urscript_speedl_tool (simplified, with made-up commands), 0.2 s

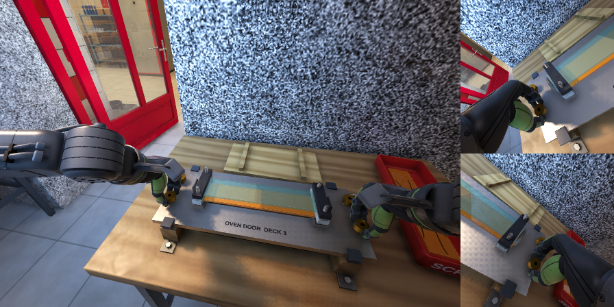R 274 347 223, 0 100 1, 18 -1 98, 22, tips 15 27 125, 24 63 126, 6 63 126, -10 40 66, -21 39 60. L -147 347 301, 0 100 0, -20 0 -98, 21, tips 14 -28 125, 24 -65 126, 6 -63 126, -10 -41 66, -21 -39 60. Base. Camera 430, 0 59 80, 100 0 0

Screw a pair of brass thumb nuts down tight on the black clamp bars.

right: speedl(in_tool([0.001, 0.003, 0.002, 0.00, 0.00, 0.00]), a=5)
right: rq_move(237)
right: set_thumb([0.003, -0.001, -0.008])
right: set_index([-0.003, -0.009, -0.008])
right: set_middle([0.000, -0.009, -0.008])
right: set_ring([0.000, 0.000, -0.005])
right: set_little([0.000, 0.000, 0.000])
left: speedl(in_tool([0.001, 0.003, 0.002, 0.00, 0.00, 0.00]), a=5)
left: rq_move(239)
left: set_thumb([0.008, -0.033, -0.012])
left: set_index([-0.003, 0.019, -0.013])
left: set_middle([0.000, 0.008, -0.012])
left: set_ring([0.000, 0.000, -0.010])
left: set_little([-0.001, -0.005, -0.010])
set_base([0.000, 0.000, 0.00])
